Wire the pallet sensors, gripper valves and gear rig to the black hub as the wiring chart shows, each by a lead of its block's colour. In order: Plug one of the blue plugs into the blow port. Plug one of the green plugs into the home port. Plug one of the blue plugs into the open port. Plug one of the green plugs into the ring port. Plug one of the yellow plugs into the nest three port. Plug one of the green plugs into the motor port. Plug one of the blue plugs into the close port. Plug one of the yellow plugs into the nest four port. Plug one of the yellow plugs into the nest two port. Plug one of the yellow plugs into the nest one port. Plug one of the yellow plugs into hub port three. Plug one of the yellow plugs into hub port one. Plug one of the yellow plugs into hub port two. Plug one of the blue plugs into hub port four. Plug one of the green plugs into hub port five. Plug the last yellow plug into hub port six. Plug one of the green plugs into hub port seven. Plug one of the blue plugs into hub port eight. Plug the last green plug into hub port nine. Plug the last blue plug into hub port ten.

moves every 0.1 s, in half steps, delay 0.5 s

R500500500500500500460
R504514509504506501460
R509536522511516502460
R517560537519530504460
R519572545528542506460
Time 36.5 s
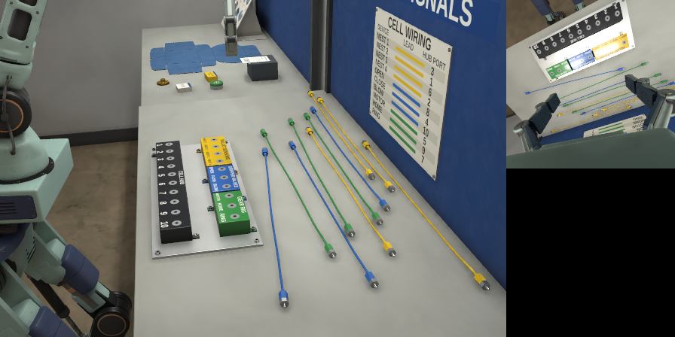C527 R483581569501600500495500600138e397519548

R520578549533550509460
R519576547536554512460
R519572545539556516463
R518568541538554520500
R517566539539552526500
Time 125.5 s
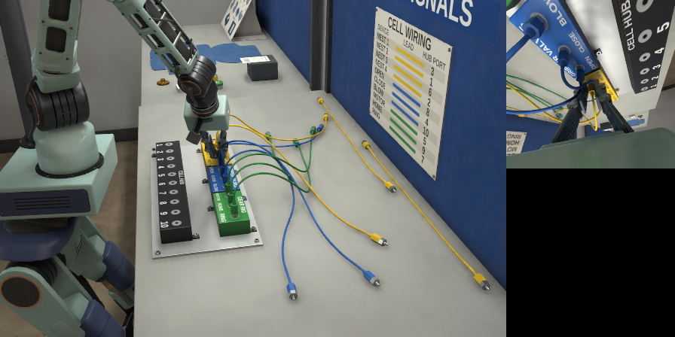C527 R471649577507585552400503508015e419521511

hold
R500496500
hold
hold
R500496498502500500511
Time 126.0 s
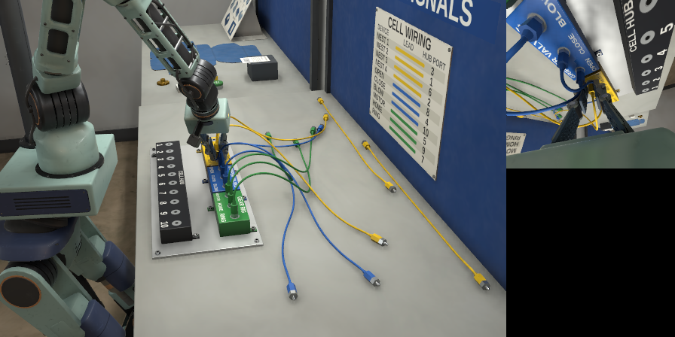C527 R471650577507586551400503509015e420522511

hold
hold
hold
R501492494
R498474484
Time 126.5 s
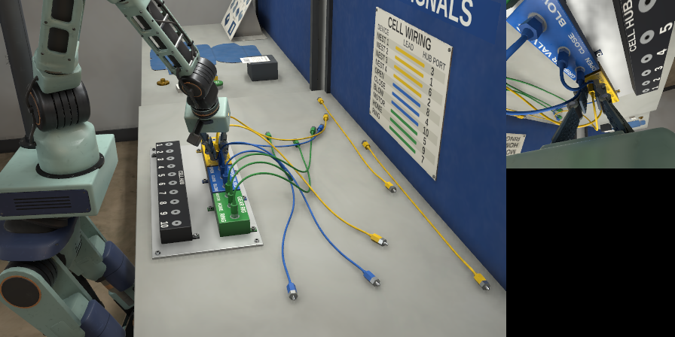C527 R471650577507586551400503509019e419521512

R497452470
R494432458
R499422451498500500500e418462591
R505422452496498499500
R519428457493498496513
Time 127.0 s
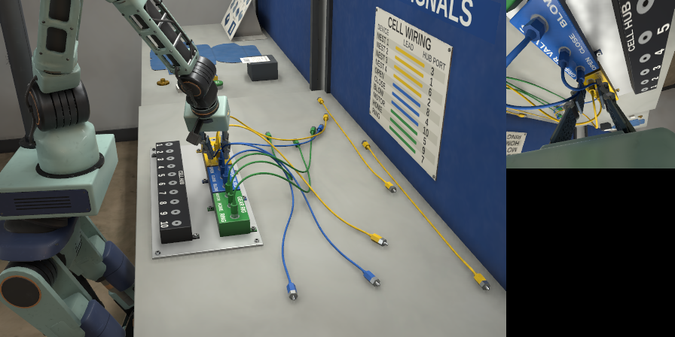C527 R470647575507586551400503509027e416520513

R558446468483494490500
R597468484473490482500e515504431
R619482489466488477500e538512391
R616496498462488476500e562518420
R612500507459488475500e572520455
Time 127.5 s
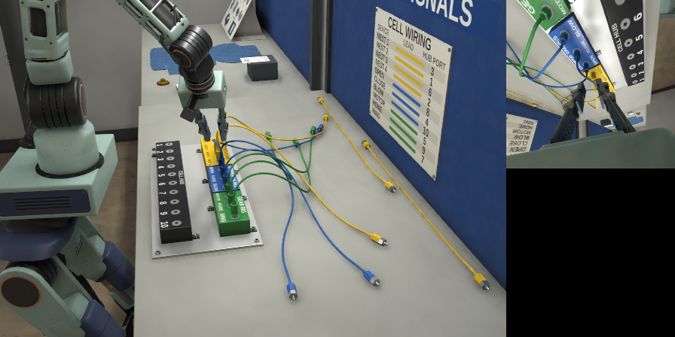C527 R473626562510588546401507508031e398512542

R603500503458490477500e571520488
R597500502458490477500e571518514
R597500502454488480500
R599498502452486480500
R607498500446486482500
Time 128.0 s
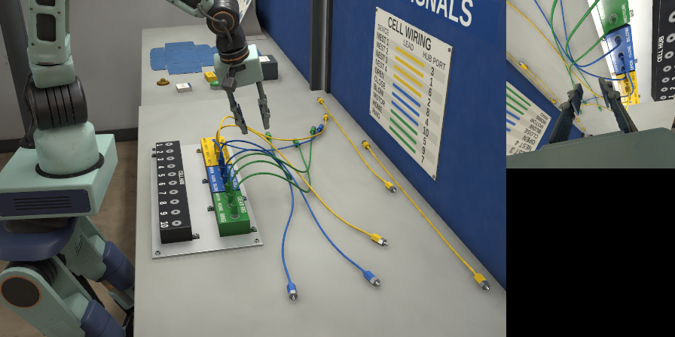C527 R502623561524596517404526491040e410515523

R617498500441486483500
R624504502437486484500
R626512502435488486500
R617528501438490490500e606604586
R607552502441492493500
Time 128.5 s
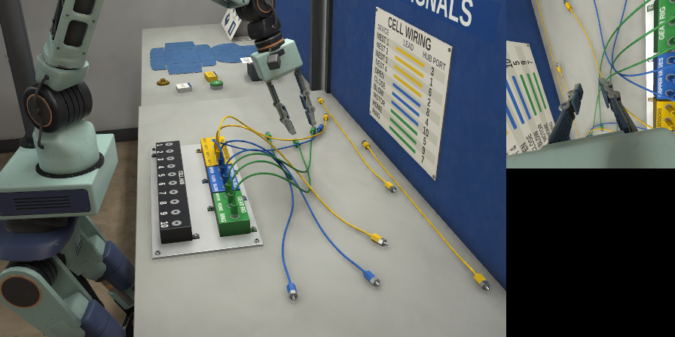C527 R526623561537591484410531469040e432523530

R593576501448494496500
R572588502456494496500
R553584500467496497500
R537570502479496499500
R523548501489498498500
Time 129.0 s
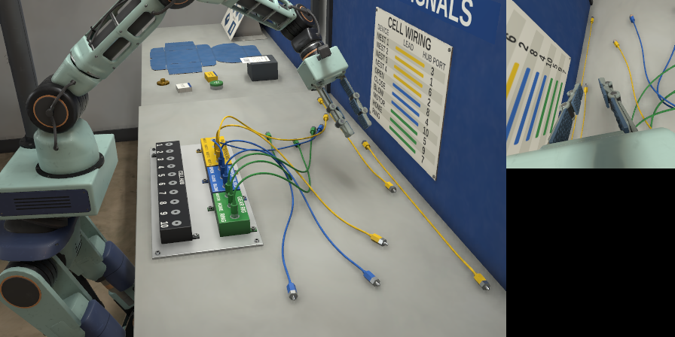C527 R558630561547568443416513447040e462548551

R510524500495498497500
hold
hold
hold
hold
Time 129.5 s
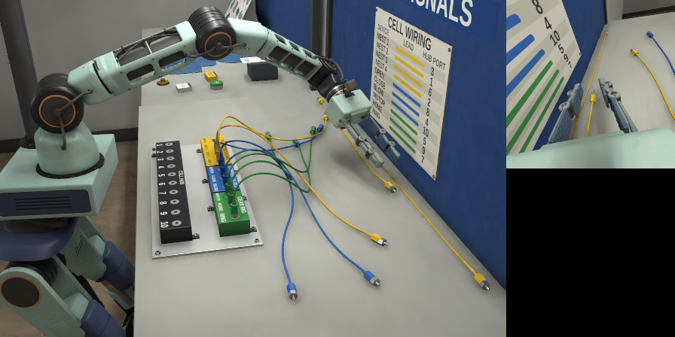C527 R571649561548551429417500444040e472575566

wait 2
R508522498500502500493
R514542497500506500500
R512556499
R506550499500504500500
R500540500
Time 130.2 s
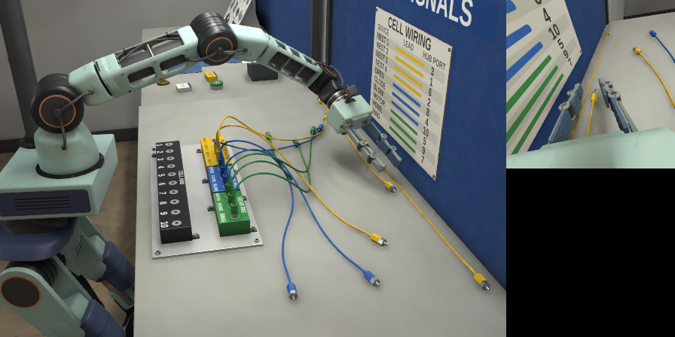C527 R572650561549550429418500443040e472576566

R500528502
R500514502
R500512500
hold
R500512500500500502468
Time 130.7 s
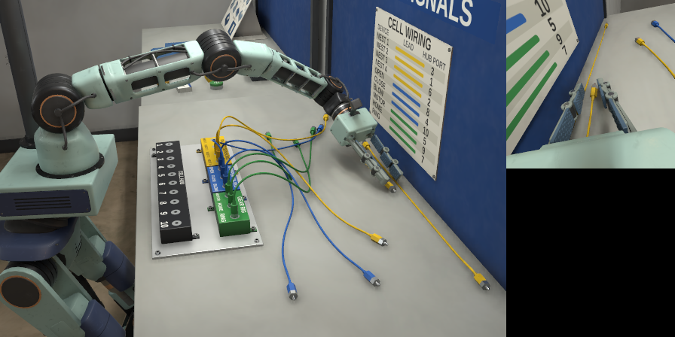C527 R574662561546550427415500447033e474589570

hold
hold
hold
hold
hold
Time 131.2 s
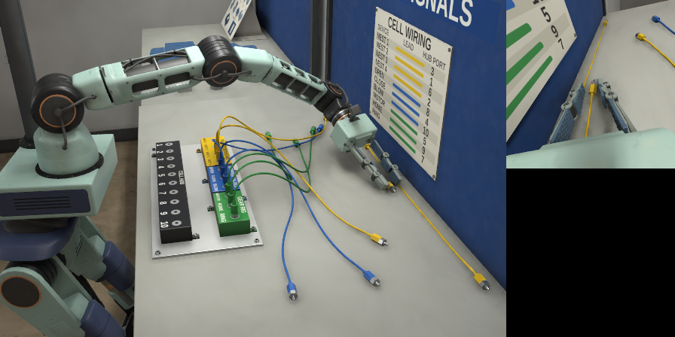C527 R574662561547549427416501447032e474590570

hold
hold
R493492497e504488489
R491468496
R490432494502502500500
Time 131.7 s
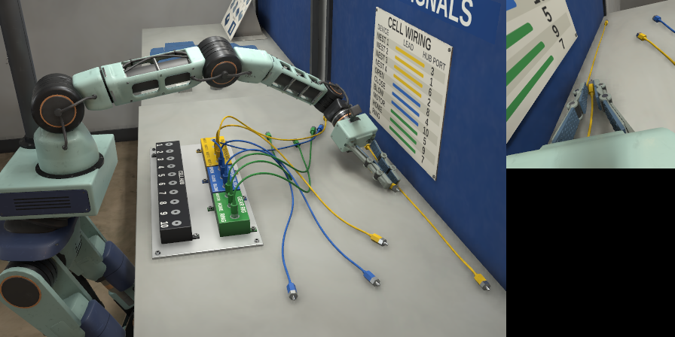C527 R575662561547549427416501446016e474591570

R484412491507504494500
R474396487517510486500
R465390481527518475500
R447396473536524469500e455374439
R429416467541528466500e443376431
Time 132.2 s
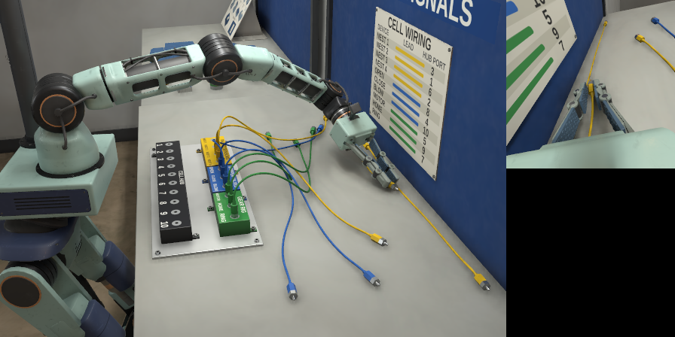C527 R573658561547550427416500446015e474583568

R410450476545532463500e434392444
R394480494547536462500
R393496519547536464500
R401498535550538466500
R407498548550540468500
